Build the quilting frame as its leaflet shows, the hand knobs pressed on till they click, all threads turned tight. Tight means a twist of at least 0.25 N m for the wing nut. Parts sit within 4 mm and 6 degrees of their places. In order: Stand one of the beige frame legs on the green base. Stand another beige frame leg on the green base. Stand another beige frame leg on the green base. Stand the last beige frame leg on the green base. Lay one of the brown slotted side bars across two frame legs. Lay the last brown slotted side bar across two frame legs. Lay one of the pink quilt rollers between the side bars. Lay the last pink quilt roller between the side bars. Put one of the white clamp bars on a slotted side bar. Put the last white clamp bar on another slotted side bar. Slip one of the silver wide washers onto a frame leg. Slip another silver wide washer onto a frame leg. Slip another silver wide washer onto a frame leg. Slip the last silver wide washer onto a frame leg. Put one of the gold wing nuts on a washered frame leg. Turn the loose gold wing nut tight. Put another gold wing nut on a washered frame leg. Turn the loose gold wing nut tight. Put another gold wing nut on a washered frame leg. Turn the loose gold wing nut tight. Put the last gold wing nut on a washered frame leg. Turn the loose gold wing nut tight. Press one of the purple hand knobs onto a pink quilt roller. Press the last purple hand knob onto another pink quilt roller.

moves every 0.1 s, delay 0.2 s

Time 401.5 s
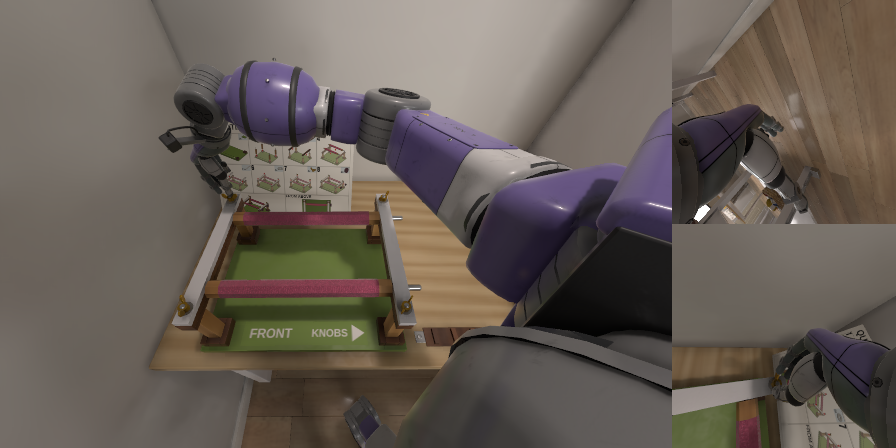C550 R433587350517598492415519549017t515531624i523563625m506563625r490540566e520541332 L496711137592540493533436569096t515512623i521394624m504394625r487393622e452601168 E460550

R502500498499441500500
R502500500500439500500
R502500500500445501500
R502501499500456500500
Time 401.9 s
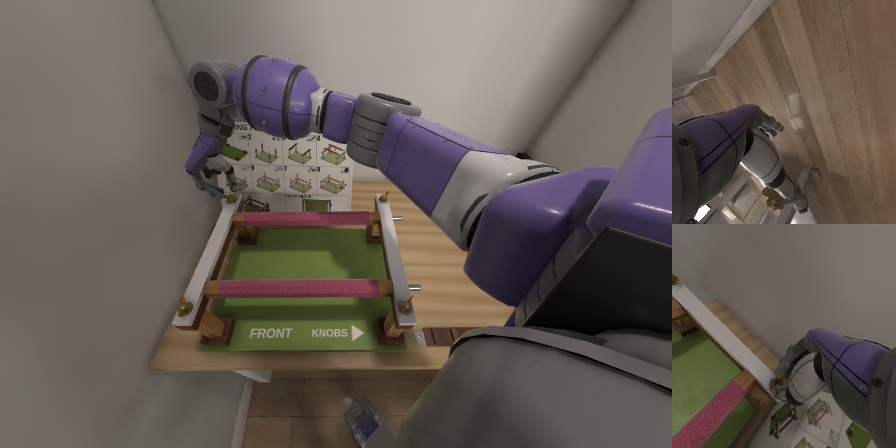C550 R434587350518598506407519468017t515531624i523563625m506563625r490540566e514542330 L496711137592540493533436569096t515512623i521394624m504394625r487393622e452601168 E460550

R502502500500463500500
R501503501501468500500
R501509500501479499500
R500515500501494499500
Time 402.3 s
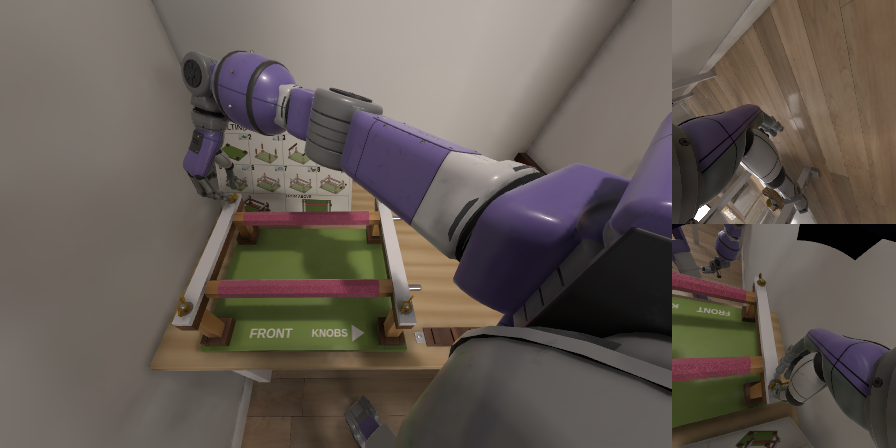C550 R434588351508598515452517414017t515531624i523563625m506563625r490540566e495537321 L496711137592540493533436569096t515512623i521394624m504394625r487393622e452601168 E460550

R500513501500511499500
R499505501500524500500e532512520
R499500500500530500500
R499500499500532500500
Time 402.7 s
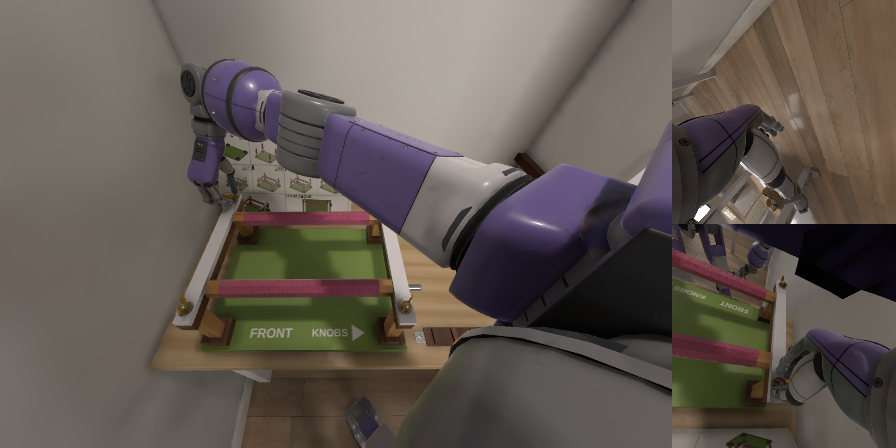C550 R435592351508598516457518411017t515531624i523563625m506563625r490540566e493538320 L496711138592539493533436569096t515512623i521394624m504394625r487393622e452601168 E460550

R498500500500542501500
R498500501500552501500
R498500501500557501500
R498500501500556501500
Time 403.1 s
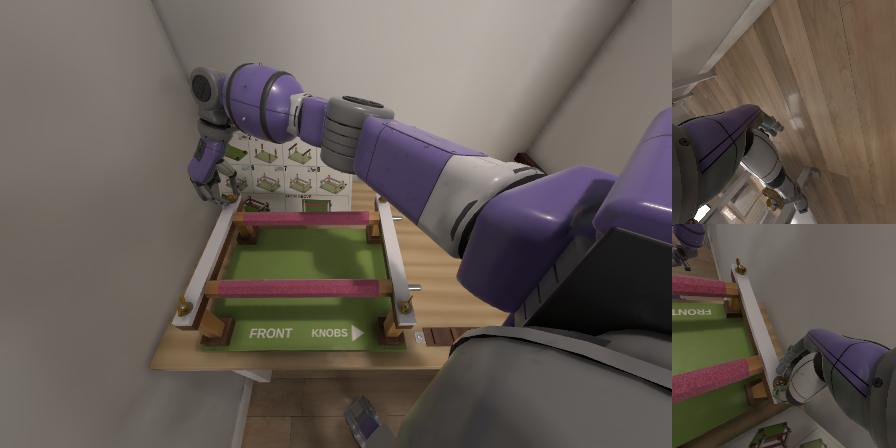C550 R434592350515598511421519442018t514530624i523563625m506564626r490540566e508542328 L496711138592539493533436569096t515512623i521394624m504394625r487393622e452601168 E460550

R498500502500558501500t501501500m500498499
R498500502499558501500
R498500503499561501500m500497499
R499500503500562500500
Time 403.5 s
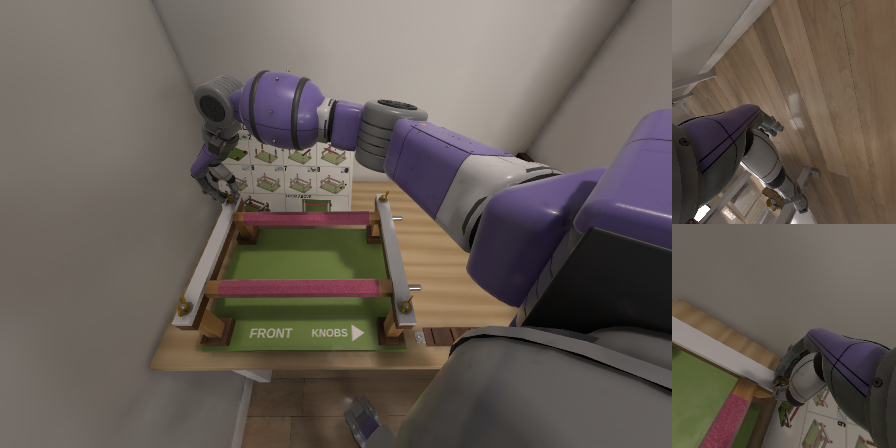C550 R433592350518598496405518527018t514530624i523563625m506564626r490540566e520544332 L496711138592540493533436569096t515512623i521394624m504394625r487393622e452601168 E460550

R500500503500563500500t502501500
R500500503500562500500
R501500503500563500500m500497499e467498488
R502500502500562500500
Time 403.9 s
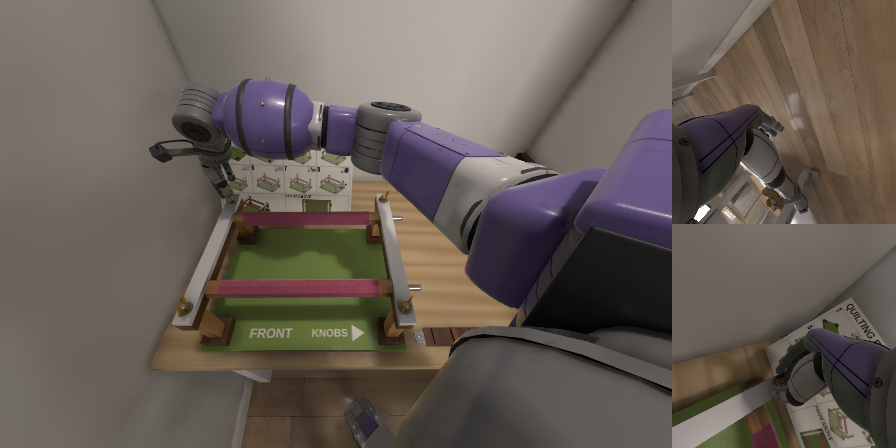C550 R433592351509598484450518584018t515530624i523563625m507564625r490540566e516545330 L496711137592540493533436569096t515512623i521394624m504394625r487393622e452601168 E460550

R502500502501563499500t501502500
R503500501500561499500e459494479
R502500499500548499500
R501500499500524499500
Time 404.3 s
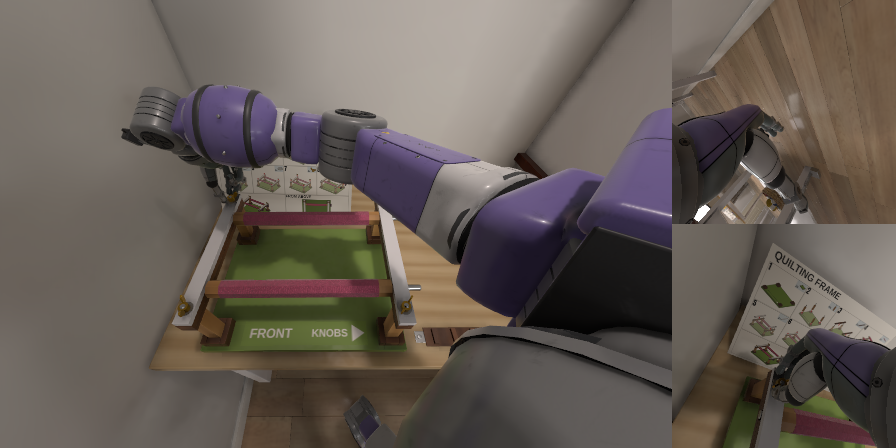C550 R433593352491598484544518588019t515529625i523563625m507563625r490540566e498544322 L496711138592540493533436569096t515512623i521394624m504394625r487393622e452601168 E460550

Rt501503499
R501500500500500500500m499498500
hold
hold
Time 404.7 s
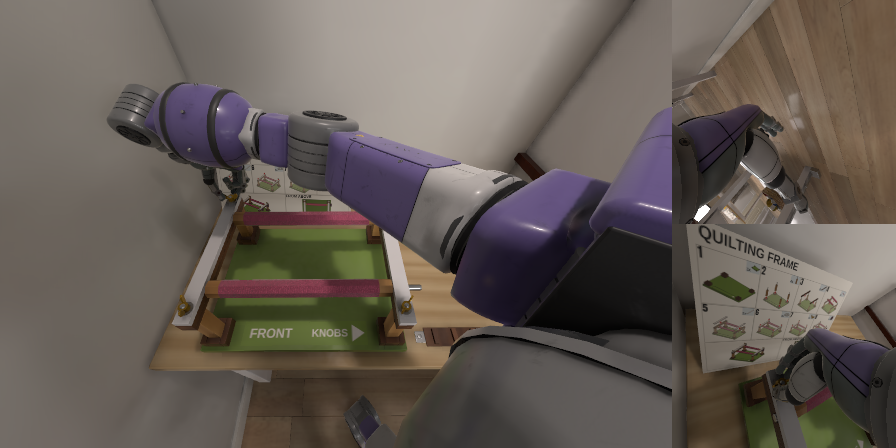C550 R433592352487598487570518570018t515530625i523563625m507563625r490540566e494543320 L496711137592540492533436569096t515512623i521394624m504394625r487393622e452601168 E460550

R500500500
R500499500500497500500m500499499
R499496500500478500500
R498492500500455500500e529496519
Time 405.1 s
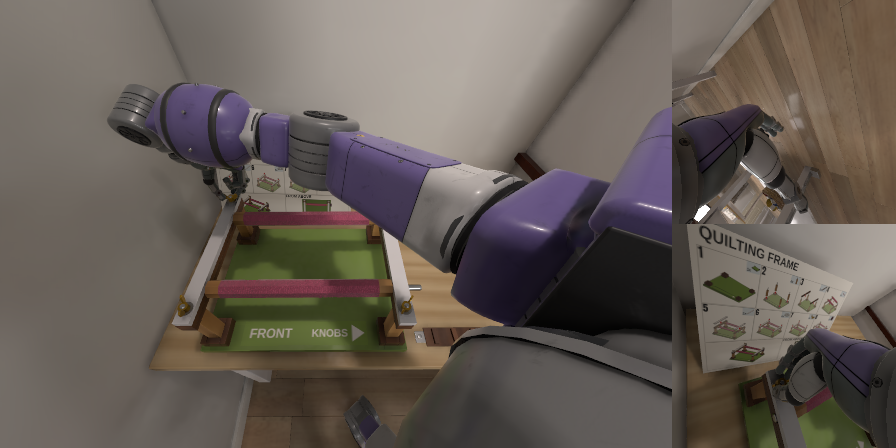C550 R433592352487598488569518570017t515531624i523563625m506562625r490540566e494543320 L496711137592540493533436569096t515512623i521394624m504394625r487393622e452601168 E460550

R498489499500442500500t500501500e537492523
R498488498499438500500t499499500m500501500
R498493497499438500500m500501501
R498496497500437500500
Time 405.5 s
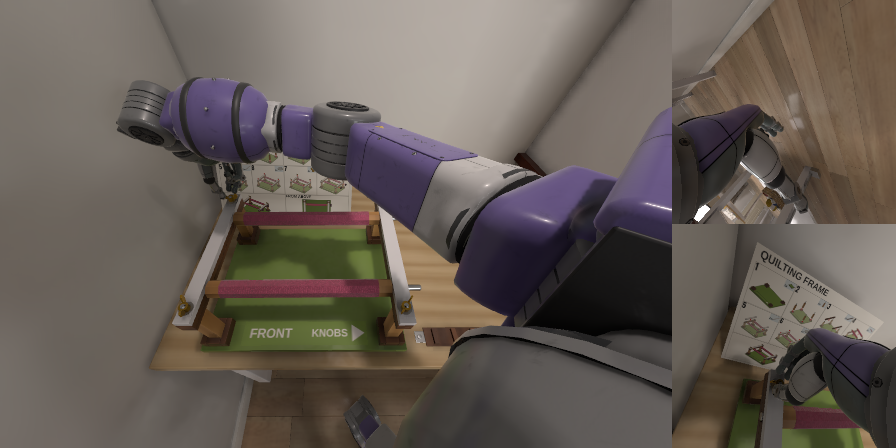C550 R432589352495598483525517595015t516532624i523563625m506562625r490540566e504542326 L496711138592540493533436569096t515512623i521394624m504394625r487393622e452601168 E460550

R499499496500438500500t500499500
R500500497499438500500e522499507
R501500497499440501500
R501499498499441501500
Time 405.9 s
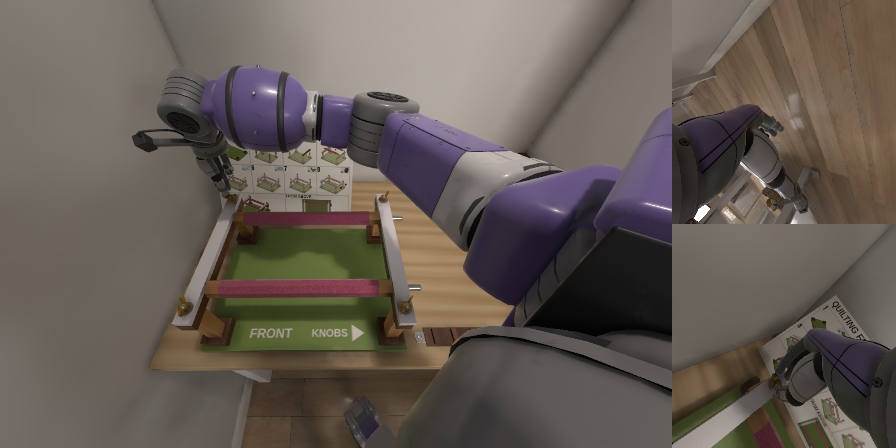C550 R433587351512598486441518579017t515531624i523563625m506563626r490540566e517542331 L496711137592540493533436569096t515512623i521394624m504394625r487393622e452601168 E460550

R501500498499441500500
R501500499499441500500
R502500499499440500500
R503500499500439501500
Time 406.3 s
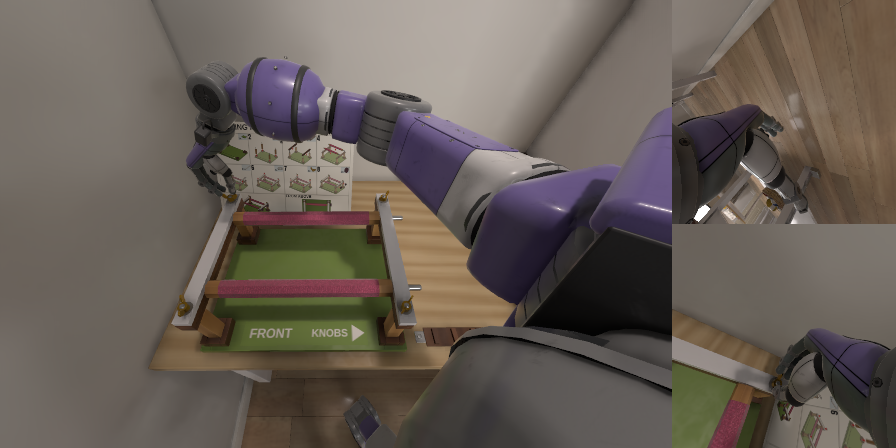C550 R433587350519598499402519507017t515530624i523563625m506563626r490540566e519542332 L496710137592540493533436569096t515512623i521394624m504394625r487393622e452601168 E460550

R502500499500445501500
R501501500500456500500
R501502500500463499500
R502504500501468499500
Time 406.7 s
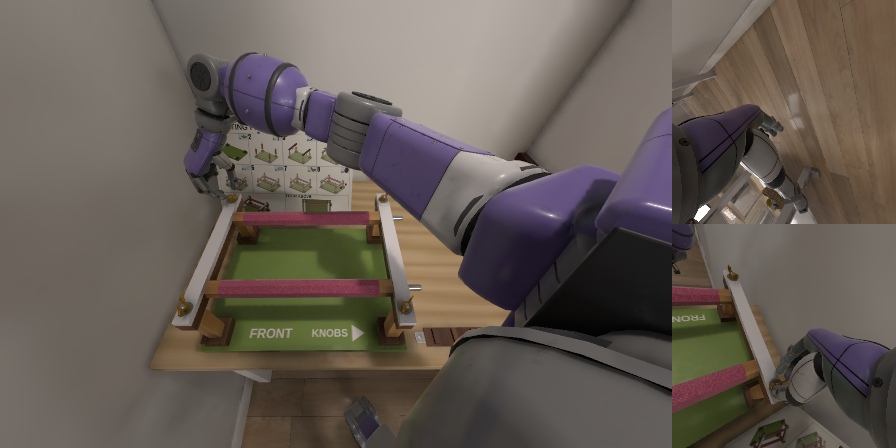C550 R434587350512598513433518428017t515530624i523563625m506563626r490540566e502539326 L496710137592540493533436569096t515512623i521394624m504394625r487393622e452601168 E460550

R501510500501481499500
R500515501501495500500
R500511501501512500500
R500505501500524500500e534513521
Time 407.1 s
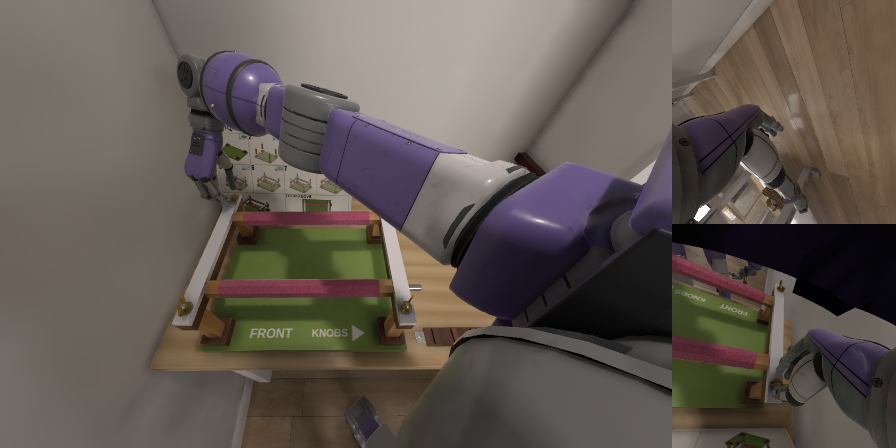C550 R435589350507598516462518409017t515530624i523563625m506563626r490540566e492536319 L496710137592540493533436569096t515512623i521394624m504394625r487393622e452601168 E460550

R500500500500529500500
R499500499500532500500
R498500500500542500500
R497500501500553500500
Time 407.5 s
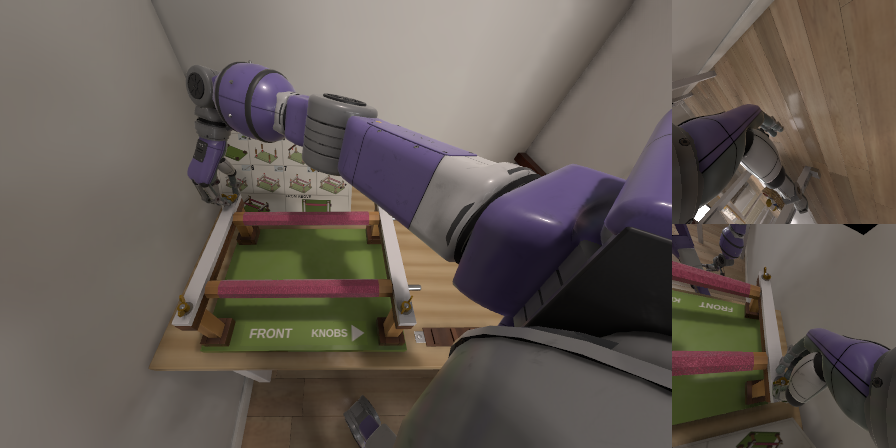C550 R434593351511598515440519422017t515530624i523563625m506563626r490540566e501540325 L496711138592540493533436569096t515512623i521394624m504394625r487393622e452601168 E460550

R497500501500557501500
R498500501500558501500e529501509
R498500502500557501500t501501500m500499499e518504504
R498500503500559501500
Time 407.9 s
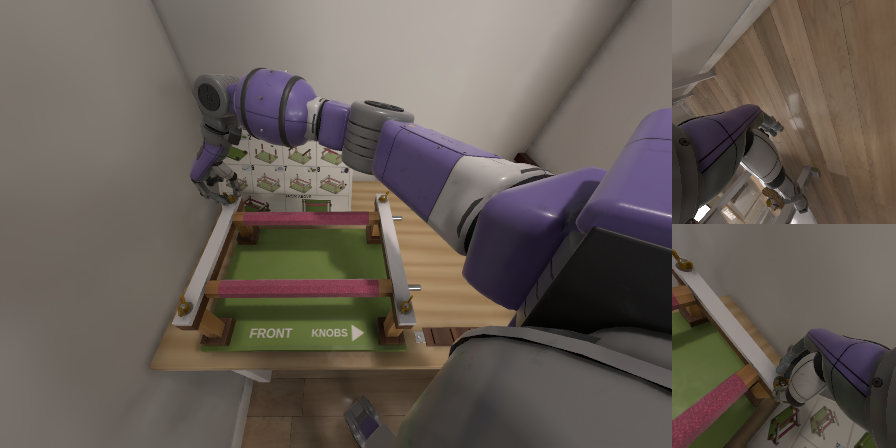C550 R433593350519598503403519487019t514530624i523563625m506564626r490540566e518544331 L496711138592540493533436569096t515512623i521394624m504394625r487393622e452601168 E460550

R499500503500560501500t501502500
R499500503500562501500
R500500503500562501500m500498499
R500500504500563500500e473499491
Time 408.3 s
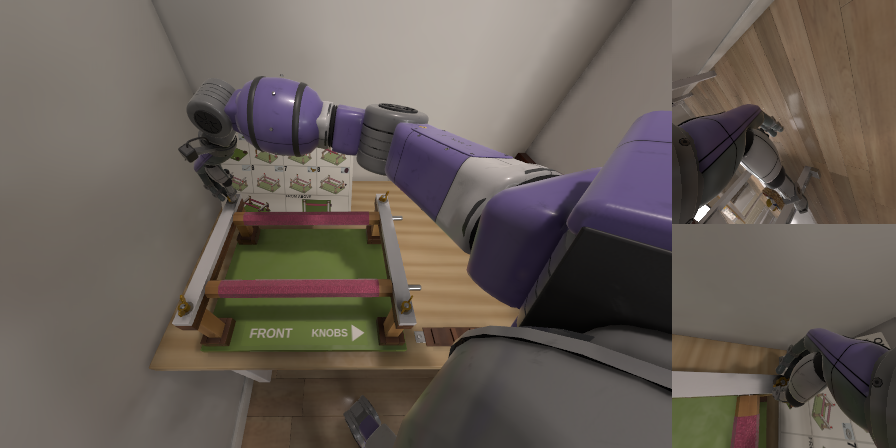C550 R433593351514598489425518564018t515530624i523563625m506564626r490540566e518546331 L496711138592540493533436569096t515512623i521394624m504394625r487393622e452601168 E460550

R501500503500562500500e467494489
R502500503501562500500
R502500502500562500500t501502500
R502500501500561500500m500498500e460495479
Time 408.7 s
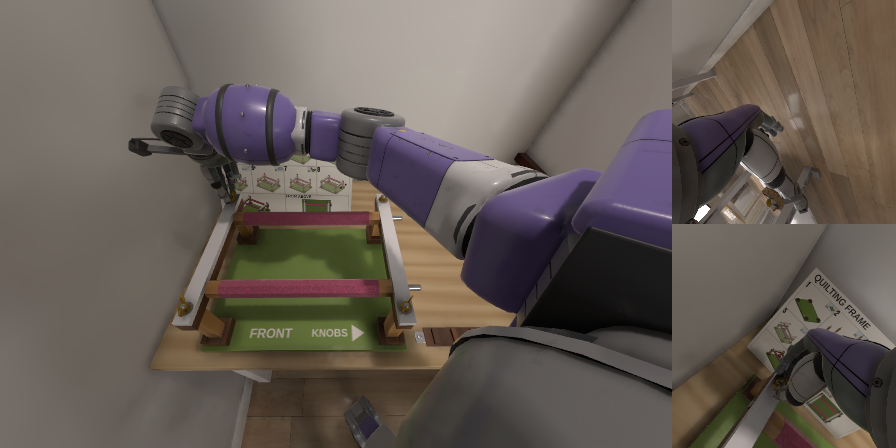C550 R433593352499598482503518598018t515530624i523563625m507564625r490540566e506545326 L496711138592540493533436569096t515512623i521394624m504394625r487393622e453601169 E460550

R502500500500547499500
R501500500501523499500
R501500500m499498499
hold
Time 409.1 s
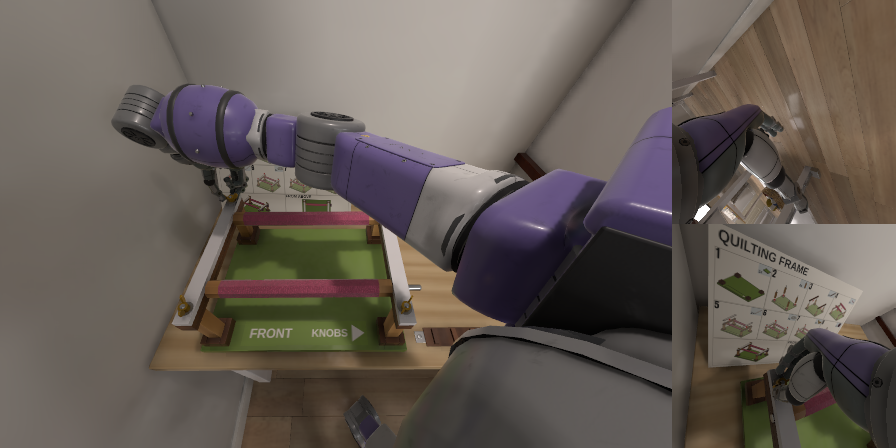C550 R433592352488598486565518573018t515530625i523563625m507563625r490540566e495544320 L496711137592539493533436569096t515512623i521394624m504394625r487393622e452601168 E460550

hold
R498495500500475500500t501503499
R497490499500450500500e532496521
R498488499500439500500t500501500e540493524
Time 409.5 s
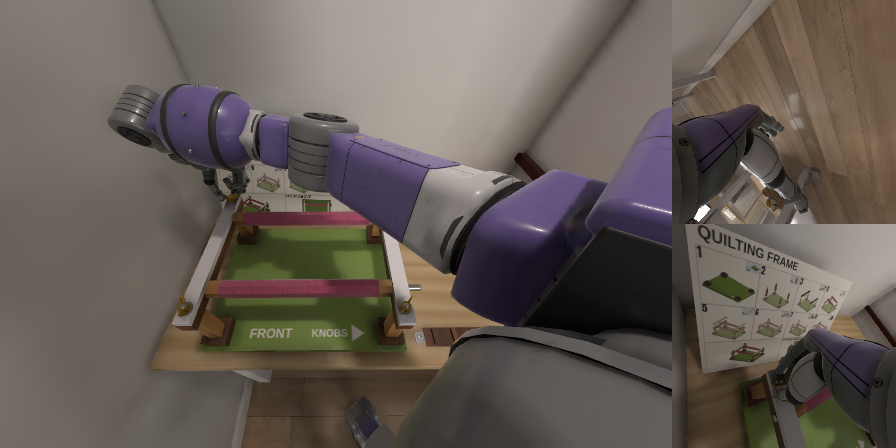C550 R433592352487598488570518570018t515530625i523563625m506563625r490540566e494544320 L496711137592540493533436569096t515512623i521394624m504394625r487393622e452601168 E460550

R499489498499438500500t499498500m500501500e538492521
R498493497499437500500
R498497496499437500500m501501501
R499500496499438500500
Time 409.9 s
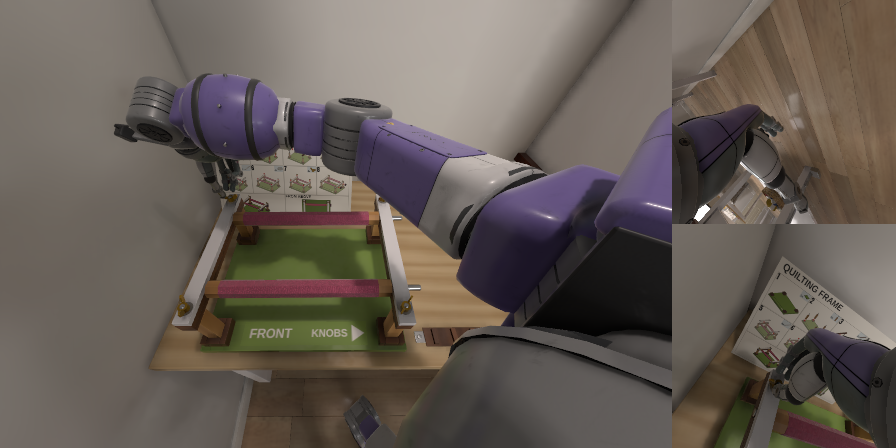C550 R433588352502598482490518598016t515531624i523563625m506562625r490540566e511541329 L496711137592540493533436569096t515512623i521394624m504394625r487393622e452601168 E460550

R500500497500437500500
R501499498500438501500e515499504
R501499498499439501500
R501499498499441501500
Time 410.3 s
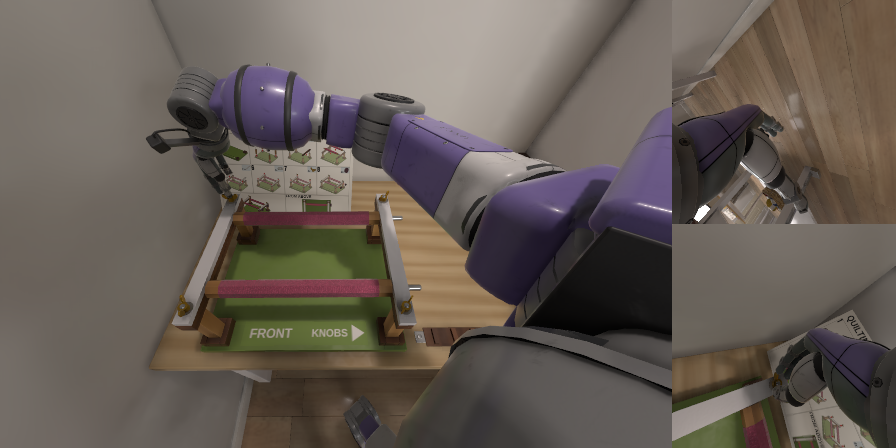C550 R433588350515598489425519564017t515530624i523563625m507563626r490540566e518542332 L496711137592540493533436569096t515512623i521394624m504394625r487393622e452601168 E460550

R501500498499441500500
R502500499500439500500
R503500499500440500500
R502500500500447501500
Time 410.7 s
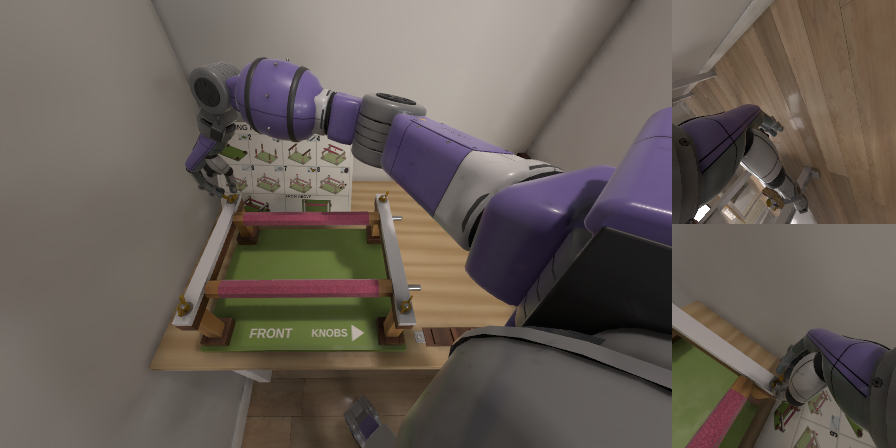C550 R434588350518598505405519475017t515530624i523563625m507563626r490540566e513542330 L496711138592540493533436569096t515512623i521394624m504394625r487393622e452601168 E460550

R501501500500457500500
R502502500500463499500
R502504500500469499500
R501511500501482500500
